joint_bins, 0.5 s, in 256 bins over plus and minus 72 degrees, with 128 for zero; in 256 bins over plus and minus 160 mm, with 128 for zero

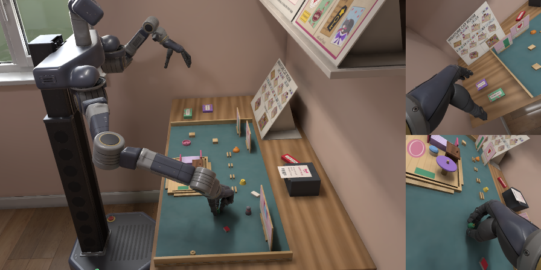R joints 65 78 -102 47 128 -68 -89, 517 -439 828, 0 0 -100, 51 86 0, 12, tips 15 31 125, 24 58 126, 6 60 126, -10 40 66, -22 39 60. L joints 91 77 -48 119 83 -98 19, 367 367 1091, 0 0 -100, -100 0 0, 96, tips 15 12 123, 21 -106 124, 4 -106 125, -13 -107 122, -28 -104 102. Torso joints 558. Base. Camera 479 -1437 1697, 0 87 -49, 100 -2 -4

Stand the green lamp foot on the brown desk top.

128 128 128 128 128 128 128 0 129 131 127 127 128 128 128 127 127 128 128 126 128 128 127 128 128 128 128 128 128 128 255 128 128 128 128 128 128 128 128 128 128 128 128 128 128 128 128 128 128 128
